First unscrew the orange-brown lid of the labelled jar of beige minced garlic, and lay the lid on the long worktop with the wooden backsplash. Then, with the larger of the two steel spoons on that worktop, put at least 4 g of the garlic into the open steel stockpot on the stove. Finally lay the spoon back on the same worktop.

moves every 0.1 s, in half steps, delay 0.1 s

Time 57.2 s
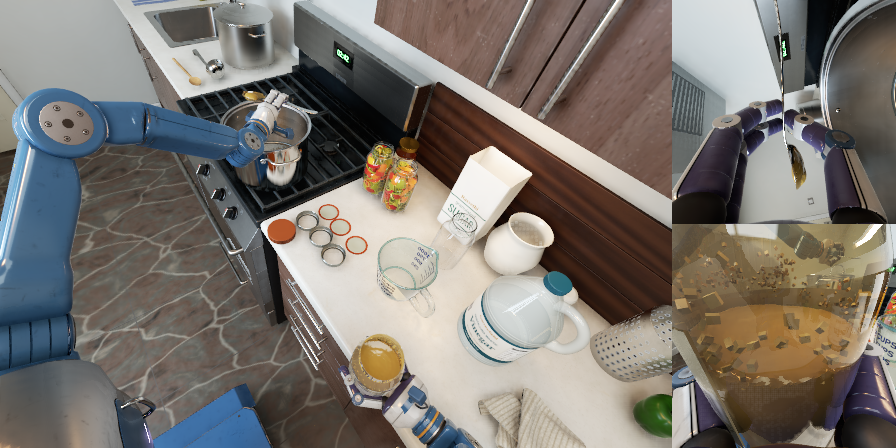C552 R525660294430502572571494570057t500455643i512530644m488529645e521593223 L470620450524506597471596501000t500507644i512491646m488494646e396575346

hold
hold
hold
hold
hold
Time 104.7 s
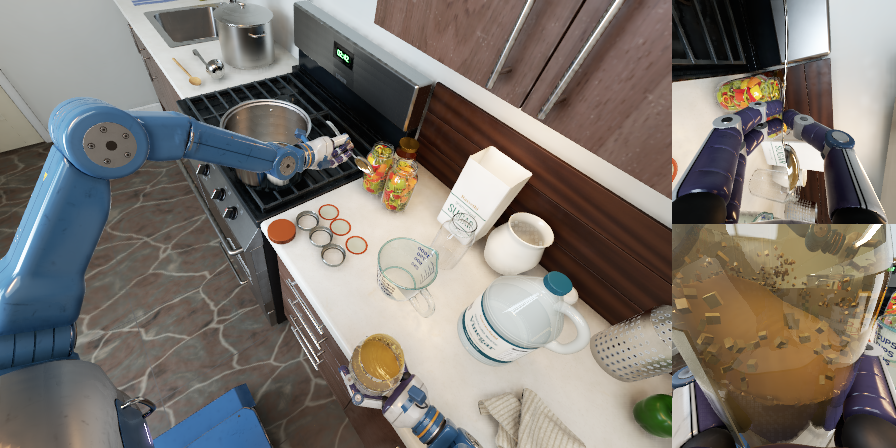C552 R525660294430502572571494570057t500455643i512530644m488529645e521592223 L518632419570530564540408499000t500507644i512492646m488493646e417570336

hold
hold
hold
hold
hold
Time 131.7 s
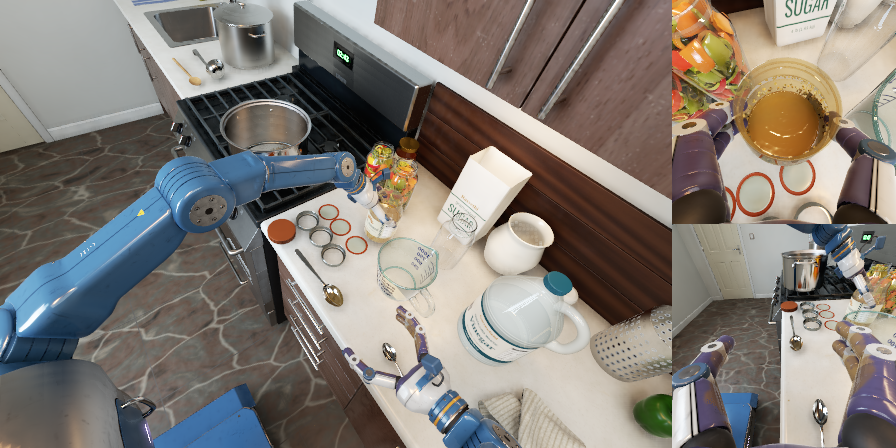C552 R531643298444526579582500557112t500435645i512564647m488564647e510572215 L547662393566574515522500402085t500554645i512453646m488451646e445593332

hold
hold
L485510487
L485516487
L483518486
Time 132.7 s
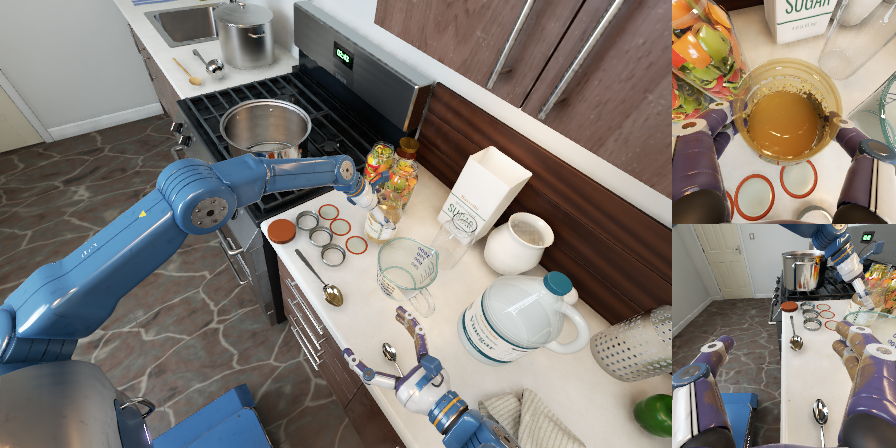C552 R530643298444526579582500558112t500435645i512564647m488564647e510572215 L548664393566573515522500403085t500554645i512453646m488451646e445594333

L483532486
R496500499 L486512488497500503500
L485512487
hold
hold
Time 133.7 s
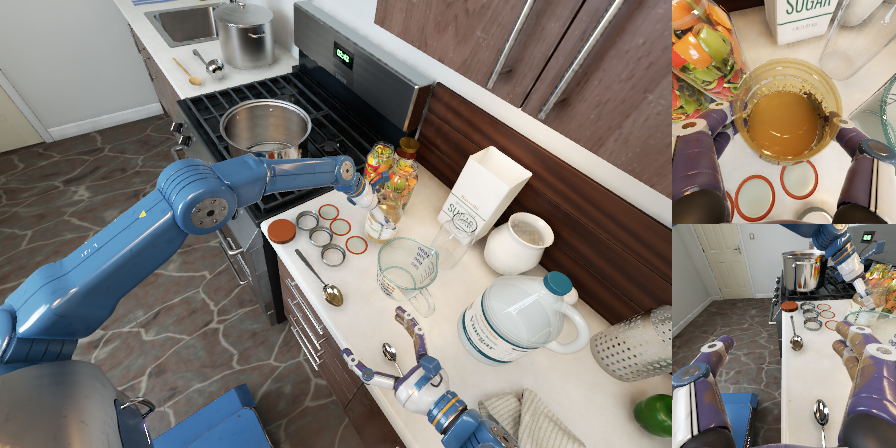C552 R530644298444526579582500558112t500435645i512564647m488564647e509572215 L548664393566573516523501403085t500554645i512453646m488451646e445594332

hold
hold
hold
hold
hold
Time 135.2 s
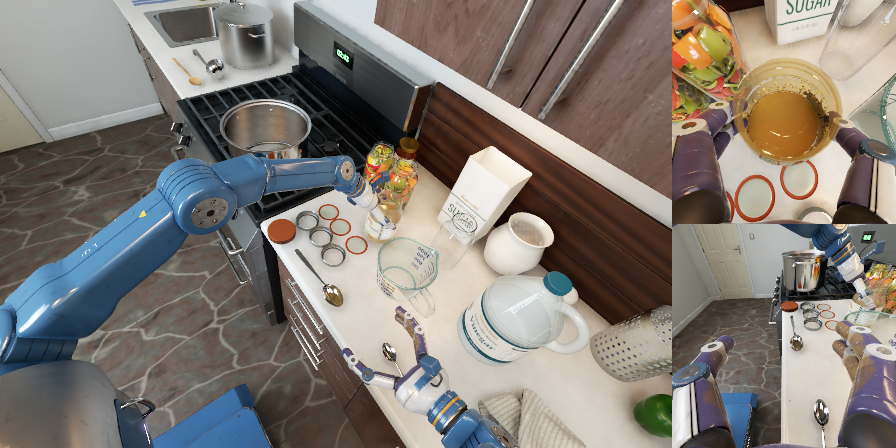C552 R530644298444526579582500557112t500435645i512564647m488564647e509572215 L548664393566573516523501403085t500554645i512453646m488451646e445594332

Lt500495500i500504500m500504500
L483514483t500502500i500498500m500498500
Lt500504500i500497500m500497500
Lt500506500i500492500m500493500
Lt500514500i500482500m500483500
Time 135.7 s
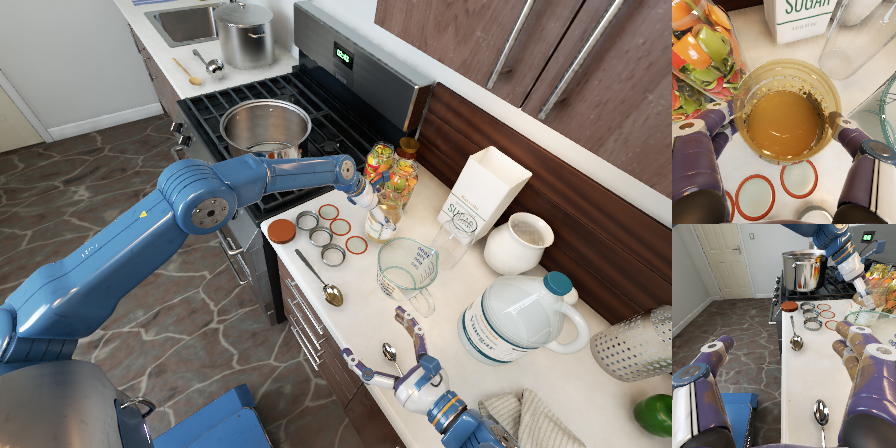C552 R530643298444526579582500558112t500435645i512564647m488564647e509572215 L548664393566574515522500402092t500557645i512449646m488447646e446594332

L483516486t500510500i500485500m500487500
Lt500505500i500492500m500493500
Lt500499500
Lm500501500
Li500501500
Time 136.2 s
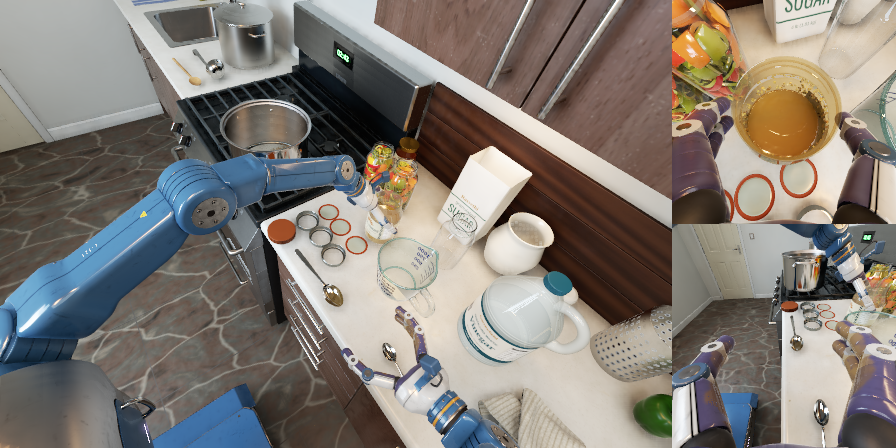C552 R530644298444526579582500557112t500435645i512564647m488564647e509572215 L548664393566574515522500402116t500567645i512434647m488434647e446594333

hold
L483510486
L480504486
L476492487499500501500
L471478487499500499500
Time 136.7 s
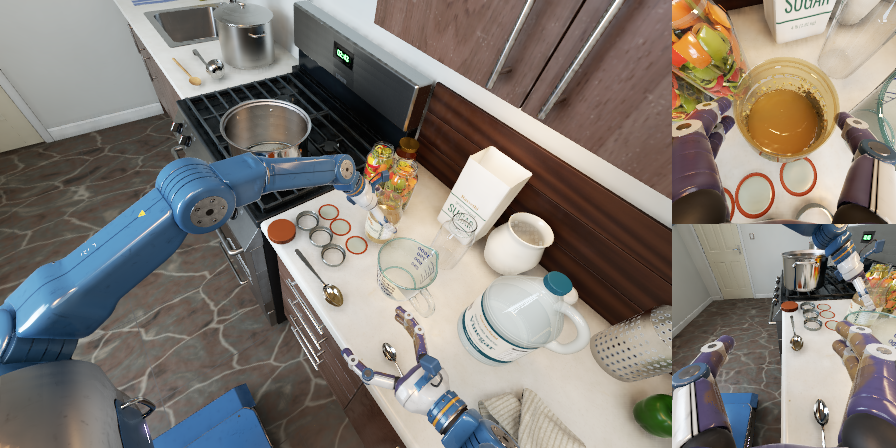C552 R530644298444526579582500558112t500435645i512564647m488564647e509572215 L547663393566574515522500402114t500566645i512435647m488435647e445594332

L466466485
L463458485500500500500
L461454485
L459448487
L458436488
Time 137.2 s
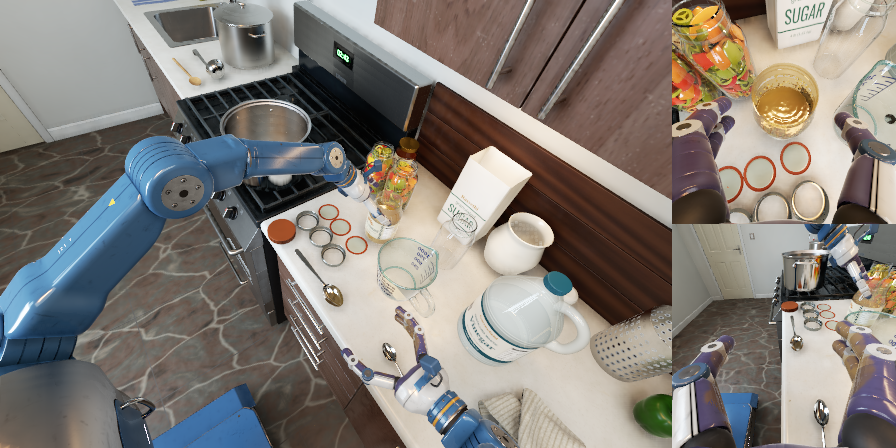C552 R530643298444526579582500558112t500435645i512564647m488564647e510572215 L540653391566573515522500403114t500566645i512435647m488435647e439583331

L455422488
L454416486
L454410486
L454414486
L455416488
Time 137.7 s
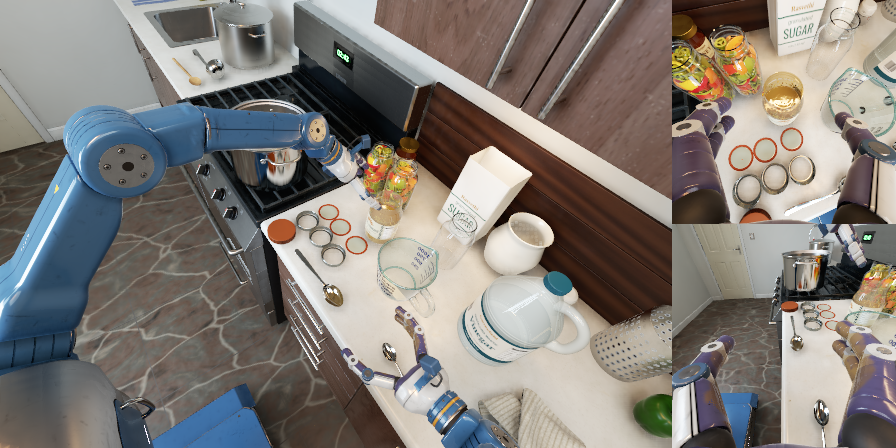C552 R530643298444526579582500558112t500435645i512564647m488564647e510572215 L530633389566573515522500403114t500566645i512435647m488435647e427569327

L459426489
L468444492
L479468495
L489484497
hold
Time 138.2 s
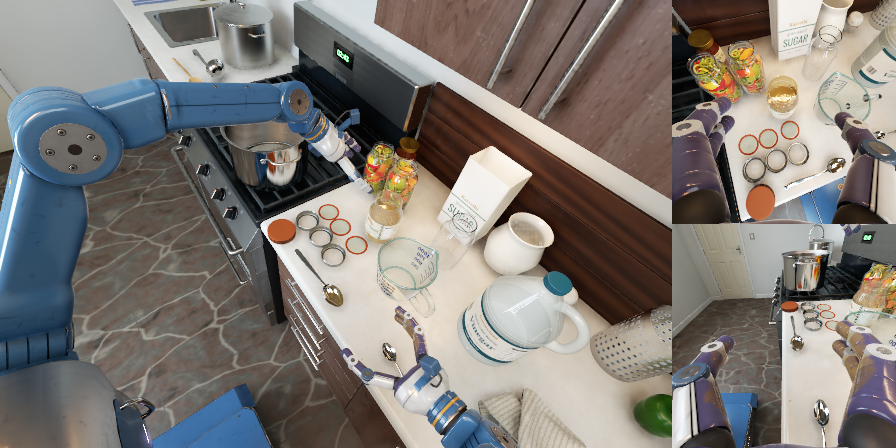C552 R530643298444526579582500558112t500435645i512564647m488564647e510572215 L522620387566573515522500402114t500566645i512435647m488435647e418561324

hold
hold
hold
hold
L496502499
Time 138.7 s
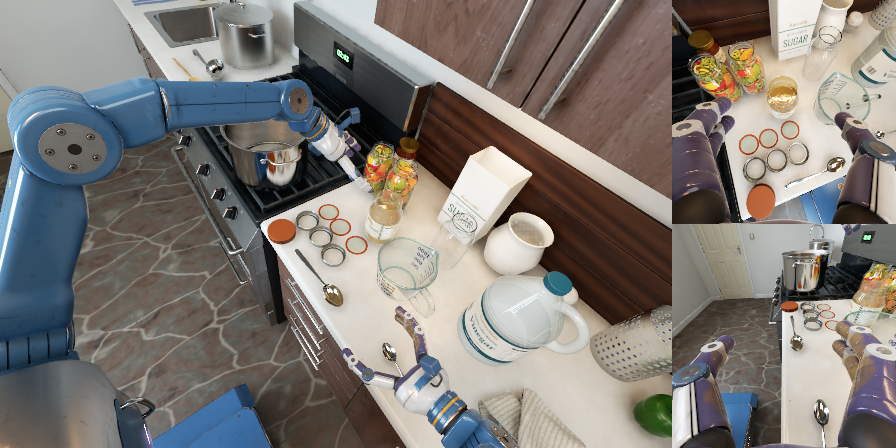C552 R530643298444526579582500557112t500435645i512564647m488564647e509572215 L522619387566573515522500402114t500566645i512435647m488435647e418561324

L496506499
hold
hold
hold
hold
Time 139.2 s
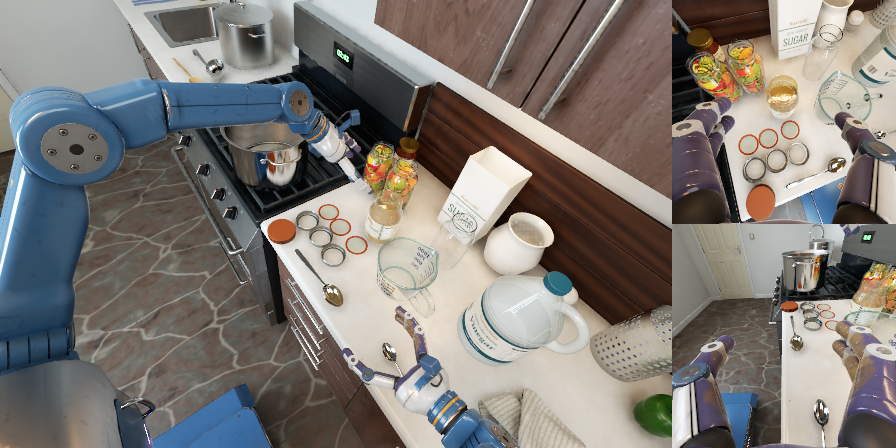C552 R530643298444526579582500557112t500435645i512564647m488564647e509572215 L523620387566574515522500402114t500566645i512435647m488435647e418562324

hold
hold
hold
hold
hold
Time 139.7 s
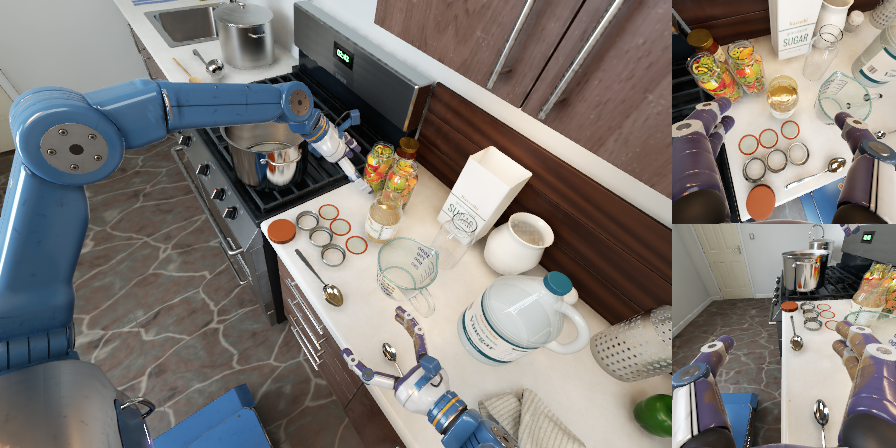C552 R530643298444526579582500557112t500435645i512564647m488564647e509572215 L523620387566573515522500402114t500566645i512435647m488435647e418561324

hold
hold
hold
hold
hold
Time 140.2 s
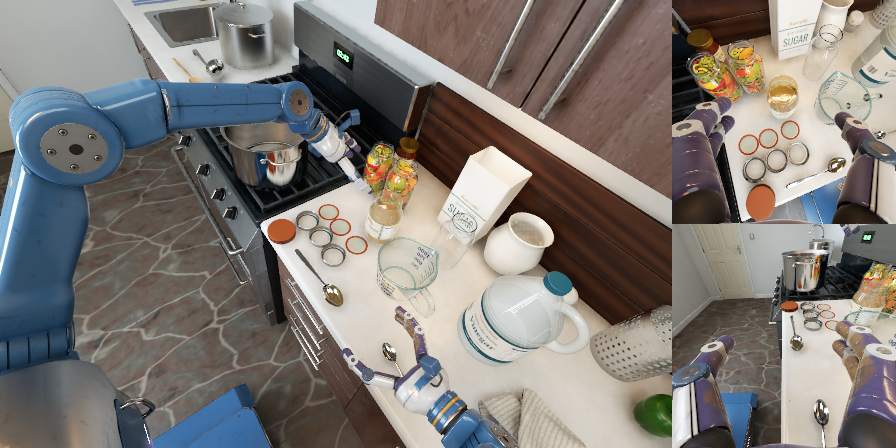C552 R530643298444526579582500557112t500435645i512564647m488564647e509572215 L523620387566573515522500402114t500566645i512435647m488435647e418561324

hold
hold
hold
hold
hold
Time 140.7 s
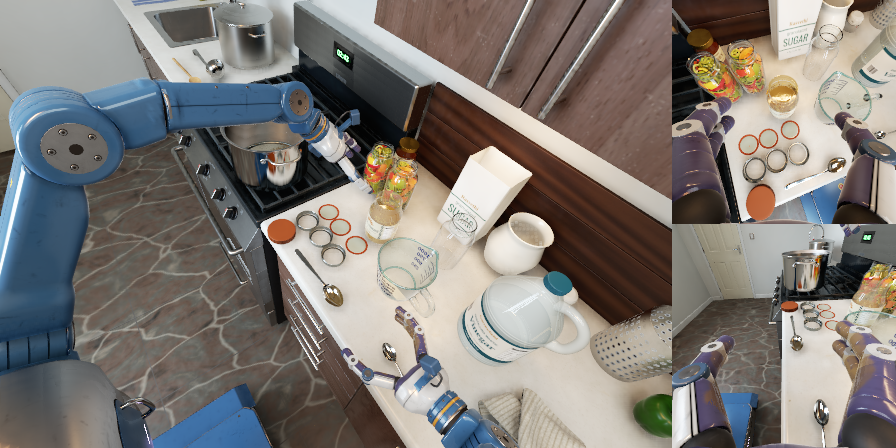C552 R530643298444526579582500557112t500435645i512564647m488564647e509572215 L523620387566573515522500402114t500566645i512435647m488435647e418561324

hold
hold
hold
hold
hold
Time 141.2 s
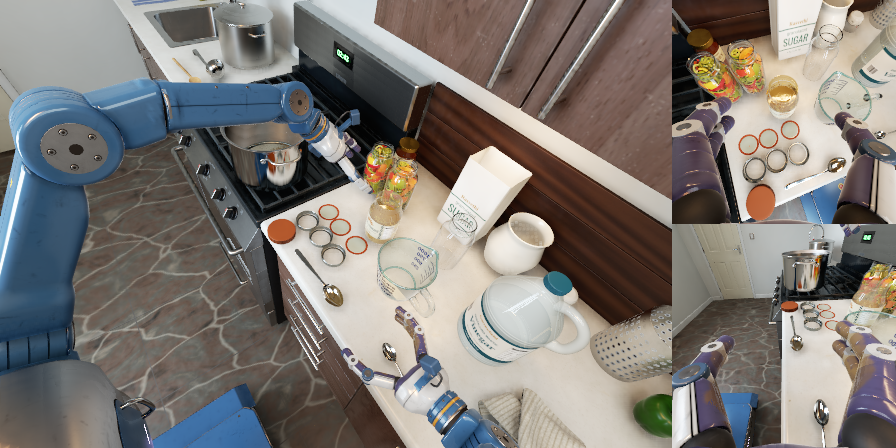C552 R530643298444526579582500557112t500435645i512564647m488564647e509572215 L523620387566573515522500402114t500566645i512435647m488435647e418561324

hold
hold
hold
hold
hold
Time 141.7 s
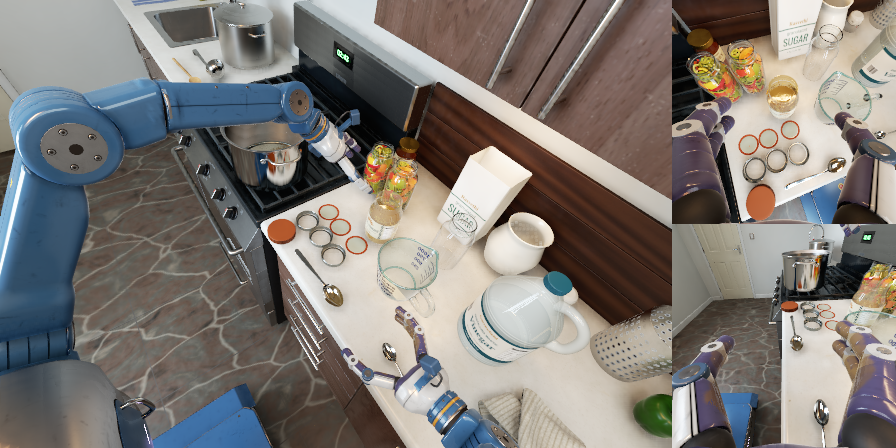C552 R530643298444526579582500557112t500435645i512564647m488564647e509572215 L523620387566573515522500402114t500566645i512435647m488435647e418561324

hold
hold
hold
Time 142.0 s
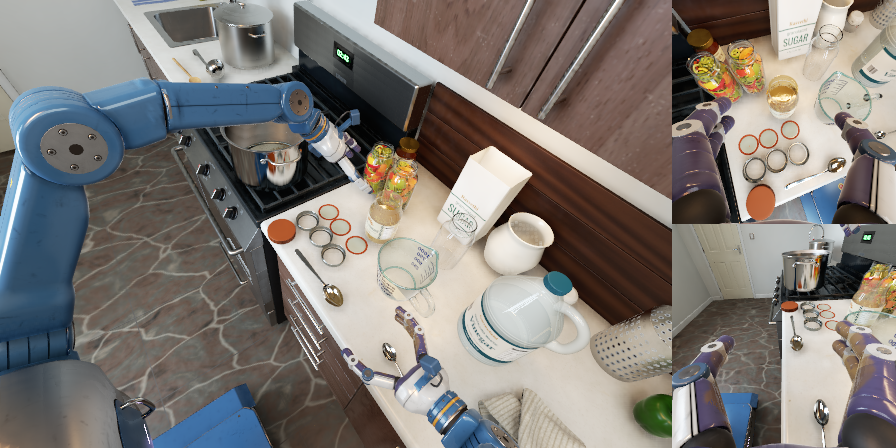C552 R530643298444526579582500557112t500435645i512564647m488564647e509572215 L523620387566573515522500402114t500566645i512435647m488435647e418561324

hold
hold
hold
hold
hold
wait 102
done
